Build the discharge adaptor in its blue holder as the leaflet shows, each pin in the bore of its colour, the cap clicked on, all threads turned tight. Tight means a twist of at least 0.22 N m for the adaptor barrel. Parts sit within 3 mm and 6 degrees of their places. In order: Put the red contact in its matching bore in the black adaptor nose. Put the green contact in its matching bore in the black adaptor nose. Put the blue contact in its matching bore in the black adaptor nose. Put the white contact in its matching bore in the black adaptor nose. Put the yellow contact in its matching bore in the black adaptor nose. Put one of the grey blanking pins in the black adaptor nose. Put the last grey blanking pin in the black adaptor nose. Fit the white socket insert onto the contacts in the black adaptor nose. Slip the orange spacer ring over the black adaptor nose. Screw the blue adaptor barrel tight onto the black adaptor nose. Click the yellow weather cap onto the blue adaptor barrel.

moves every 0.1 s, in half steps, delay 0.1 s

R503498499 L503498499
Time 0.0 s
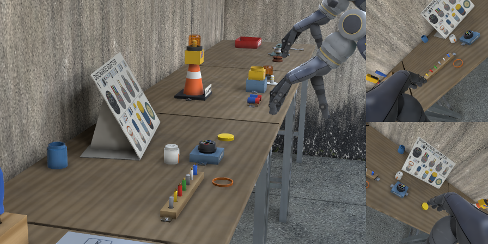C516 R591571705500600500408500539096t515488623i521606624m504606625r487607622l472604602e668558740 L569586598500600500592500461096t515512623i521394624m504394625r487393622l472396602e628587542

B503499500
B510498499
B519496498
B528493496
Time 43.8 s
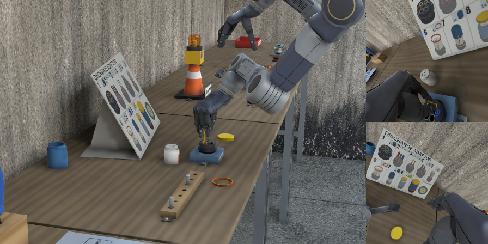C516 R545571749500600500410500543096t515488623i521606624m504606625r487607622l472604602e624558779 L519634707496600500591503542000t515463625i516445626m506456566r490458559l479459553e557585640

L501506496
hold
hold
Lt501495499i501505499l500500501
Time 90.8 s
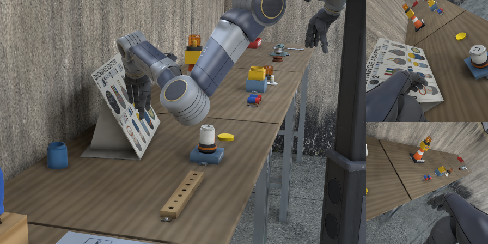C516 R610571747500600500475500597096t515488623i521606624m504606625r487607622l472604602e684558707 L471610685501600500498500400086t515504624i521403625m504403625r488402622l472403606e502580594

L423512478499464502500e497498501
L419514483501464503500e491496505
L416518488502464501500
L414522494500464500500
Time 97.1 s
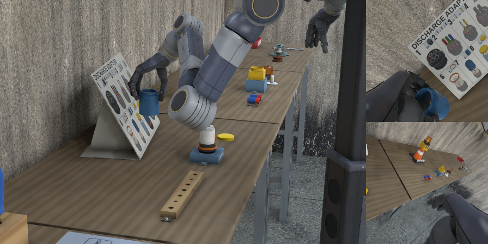C516 R610571747500600500475500597096t515488623i521606624m504606625r487607622l472604602e684558707 L480599687499600500596501473052t515484625i522417626m504417625r488423622l472421609e507589613

L600510529e507508552
L596522534e520514553
L592530539t501484498e553526551
L583536539e560526543
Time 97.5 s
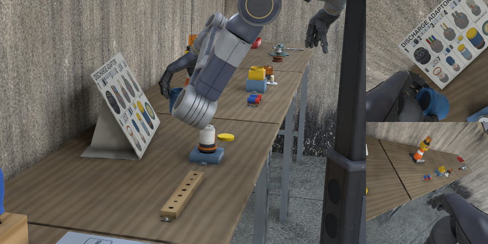C516 R610571747500600500475500597096t515488623i521606624m504606625r487607622l472604602e684558707 L502601694500600500596500473052t515484624i522417625m504417625r488423622l472421609e509592624

L574540536
L557534529
L541526521
L525516512t502485498i499509500
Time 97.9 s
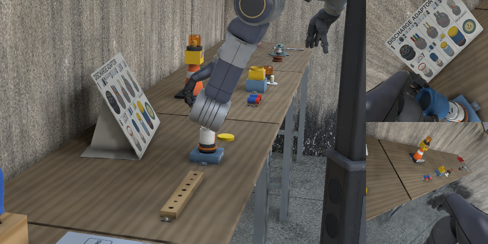C516 R610571747500600500475500597096t515488623i521606624m504606625r487607622l472604602e684558706 L518609703499600499596500473052t515484624i522417625m504417625r488423622l472421609e518595632

hold
Lt502486498
Lt501485498
Lt500484498i499510499
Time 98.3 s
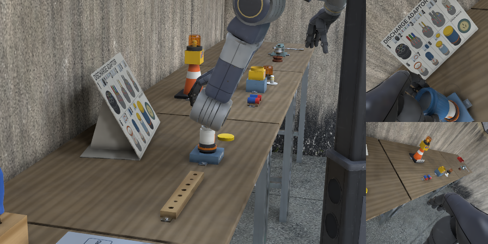C516 R610571747500600500475500597096t515488623i521606624m504606625r487607622l472604602e684558706 L522611704500600500596500473052t516484624i521417626m504417625r488423622l472421609e519595633

Lt500483497
hold
L499500497
Lt501484497
hold
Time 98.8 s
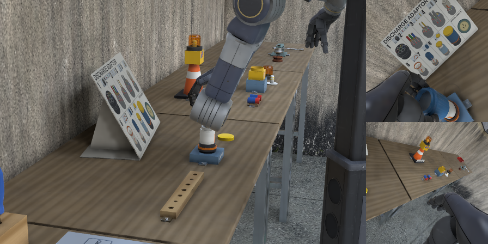C516 R610571747500600500475500597096t515488623i521606624m504606625r487607622l472604602e684558706 L521611704500600500596500473052t515484624i521417626m504417625r488423622l472421609e519595633

L500500496
hold
L499500497
L501512498
L501526498499500502500
